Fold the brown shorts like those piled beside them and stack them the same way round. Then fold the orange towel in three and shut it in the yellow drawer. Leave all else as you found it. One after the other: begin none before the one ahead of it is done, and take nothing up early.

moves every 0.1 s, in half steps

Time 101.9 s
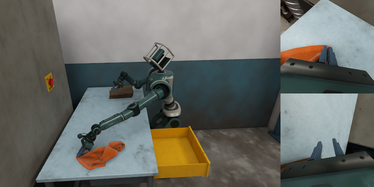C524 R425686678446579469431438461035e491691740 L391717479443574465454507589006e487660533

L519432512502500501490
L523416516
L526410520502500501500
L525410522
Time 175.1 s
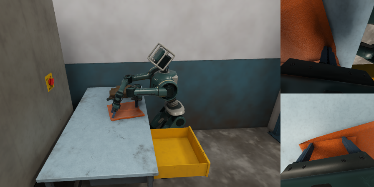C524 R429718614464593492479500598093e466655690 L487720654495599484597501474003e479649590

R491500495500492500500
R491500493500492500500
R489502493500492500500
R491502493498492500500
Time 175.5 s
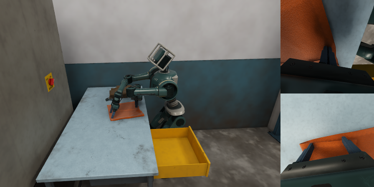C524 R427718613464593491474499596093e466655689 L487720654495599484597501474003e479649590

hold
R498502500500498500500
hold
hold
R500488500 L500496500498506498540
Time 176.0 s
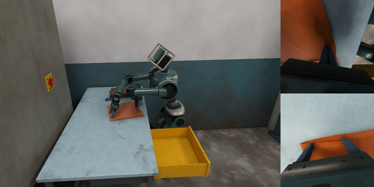C524 R426718612465593489471500596093e466655689 L487720654495599484597501474003e479649590

R500476502 L498484502498514498540
R497470508 L497474508500522496540
R496470514500500498500 L497470512502528496540
R493474523500498496500 L492472515502530496540
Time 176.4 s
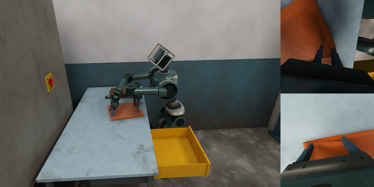C524 R426712614465593489471500596093e465652691 L486715655496599485592498460030e479647590

R492478535 L489476521504530497500
R488482549500500498500 L489480525504530499500
R485486557500500498500 L488482529504530499500
R482488560 L488486531504530497500
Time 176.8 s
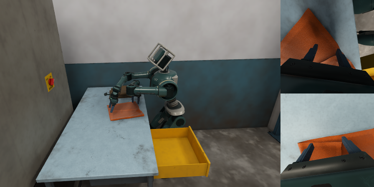C524 R423708624467594489471500596093e465650701 L484711660495599489580498440061e479645593

R482492562502500498500 L490488533506528497500
R482494562502500496500 L494494533506528497500
R485498559 L496498532504528497500
R485502557500500498500 L496500532505528495500
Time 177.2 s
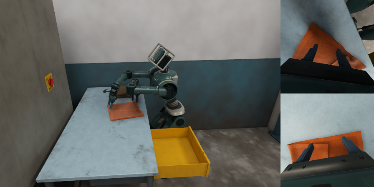C524 R420706636468594490470500596093e465649712 L482709667496600494567498426061e479646596

R485506557500498498500 L498502534505530493500
R485508557500500496500 L500506534505530493500
R485512557 L502508534505528495500
R485514559502500498500 L501510536507528495500
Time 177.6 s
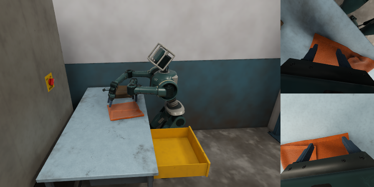C524 R416708650470595490470500595093e467650721 L482710675501600498546498411061e480648602

R487516557502500498500 L501512536505526493500
R488514545 L502512529505522495500
R492512531500500498500 L503510521502516496500
R494506515
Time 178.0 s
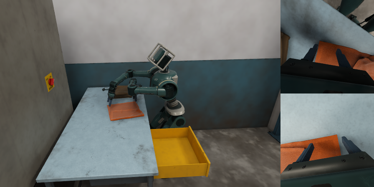C524 R414711660472595491470500595093e469651728 L482713681505600501531499405061e481651606

hold
R500500500 L500500500
hold
hold
hold
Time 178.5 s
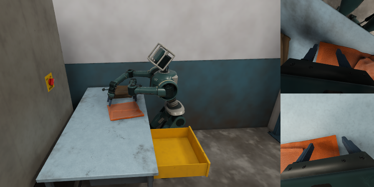C524 R413711660472596491470500595093e469651728 L482713682505600501530499405061e481652607

R500504502500500500468 L498504500500502500500
R500508504498500500500 L496508500
R501514506496502500500 L494514497498502500500
R501518506 L494516497
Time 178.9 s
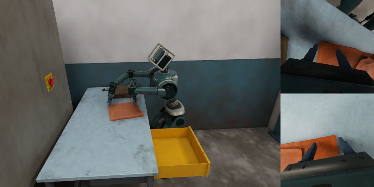C524 R414713661472595490471502596068e470652729 L481715681505600500529498404061e482652607

R501520506496502498500 L494518497496502500500e501498504
R500518504496502498500e501502504 L492516499e503500508
R500514504 L494512499498502500500
R500508502498502500500 L496510500
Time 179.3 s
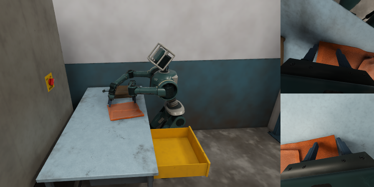C524 R414717662473596488472504596061e470653730 L480718681506600498527496404061e482653608

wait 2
R500500500
hold
R500502500
R500508500 L500508500
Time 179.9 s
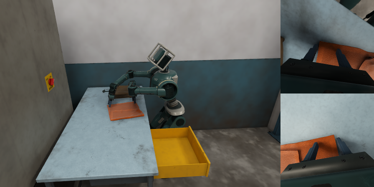C524 R414717662473596488473504596061e471654730 L480718681506600498527496404061e482653608

R498514500 L500514498
R498514500 L500514500
R498510500 L500510500
R498510500 L502508500
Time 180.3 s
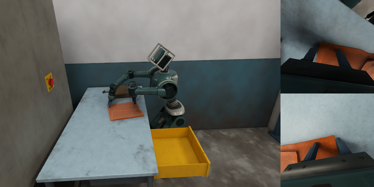C524 R413719662473595488473504596061e471655730 L480721681506600498527497404061e482655608

L500508500
hold
R498508500 L500506500500500498500
hold
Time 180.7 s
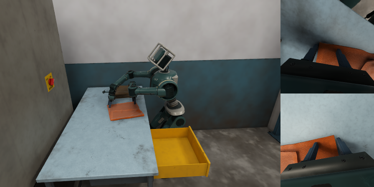C524 R413719662473596488473504596061e470655729 L480721681506600497527496404061e482655609

L500508500
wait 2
R498508498500500500460 L500506498500500500490
R501508494500500500460 L503506494500500500490
R501508490500500500460 L503506492502500500490
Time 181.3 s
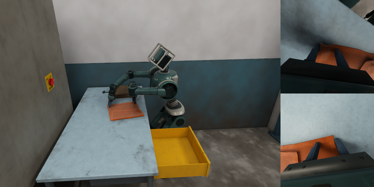C524 R413719662473595488473504596052e470655729 L480721680506600497527495404051e482655609

R503506492500500500490 L501506492502500500490
R502508496500500500490 L501506492502500498490
R501508496500500500490 L501506492502500498490
R503508492502500498490 L501506492500500500490
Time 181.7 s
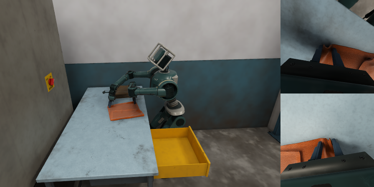C524 R414719659472595487473505596032e470655728 L481721678506600497527496404032e482655606

R503508494502500498490 L503506492500500500490
R502510496500500500490 L501506494502500500490
R500510498502500500490 L500506498502500500490
R500508504502500498490 L500506500500500500490
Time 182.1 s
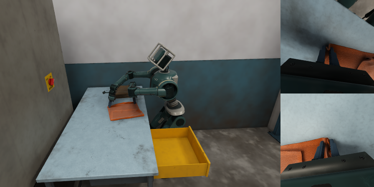C524 R414719658472595487472505596015e470655727 L481721677506600497527496404011e481655605

R499510504502500498491 L500506502500500500493
R499510504502500498494 L500506502502500498495
R499510504502500500494
R500510504502502500494
